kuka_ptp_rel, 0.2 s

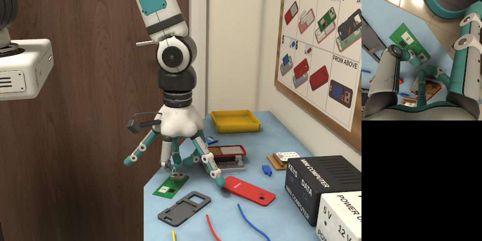R joints 24 35 124 0 21 -76, 443 -170 24, 0 0 -100, 62 78 0, 19, tips 0 -18 130, 108 -35 134, 10 14 131, -10 15 130, -109 -36 132. Torso joints 703. Camera 301 -857 400, 20 91 -35, 98 -21 -1

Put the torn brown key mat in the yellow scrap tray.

PTP_REL {A1 -1.57, A2 -2.40, A3 -0.35, A4 -0.45, A5 2.71, A6 9.52}
GRIP(21.2)
SET_thumb({thumb_x 0.0, thumb_y -5.6, thumb_z 3.7})
SET_index({index_x 3.7, index_y -0.5, index_z -2.6})
SET_middle({middle_x 3.7, middle_y 5.1, middle_z 4.1})
SET_ring({ring_x -3.4, ring_y 4.3, ring_z 3.9})
SET_little({little_x -3.8, little_y -1.4, little_z -3.4})
